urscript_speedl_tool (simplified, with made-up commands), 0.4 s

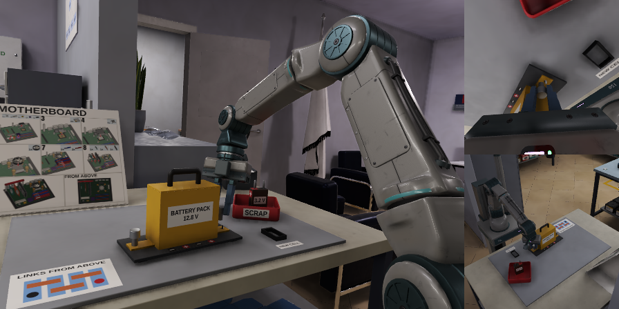R -14 223 743, -10 95 -29, 94 0 -33, 20. Base. Camera 289, 1 12 99, 100 -6 0

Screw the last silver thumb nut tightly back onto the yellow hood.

speedl(in_tool([-0.010, 0.018, 0.012, 0.05, 0.01, 0.15]), a=5)
rq_move(223)
set_base([0.000, 0.000, 0.000])
